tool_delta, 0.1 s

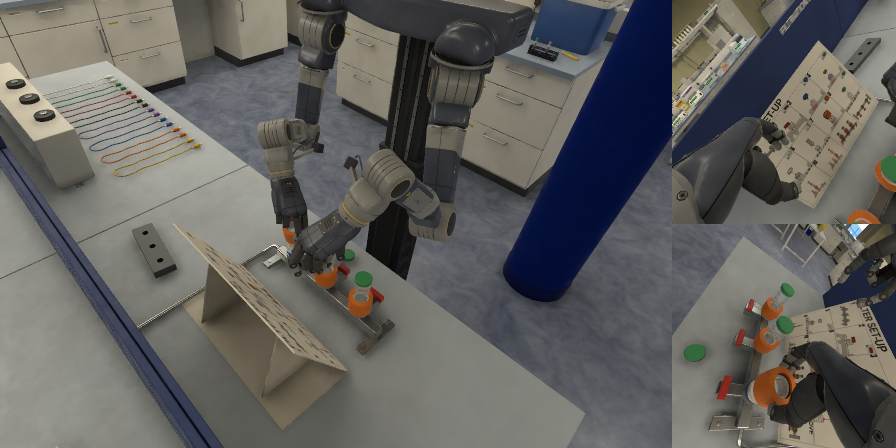R -75 724 762, -7 100 6, 41 9 -91, 51, tips 15 14 124, 23 80 125, 7 80 126, -10 43 56, -22 42 51. L -6 613 538, 0 100 0, 95 0 32, 56, tips 15 -11 124, 24 -82 126, 6 -82 125, -10 -40 66, -22 -39 59. Base. Camera 895, 3 68 73, 100 -4 0

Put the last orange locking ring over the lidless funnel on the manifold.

R502498496489494501485t501515498i498493499m500494499r500500500l500500500 L501500500500500500501t500500500i500500500m500500500r500500500l500500499 B500500500
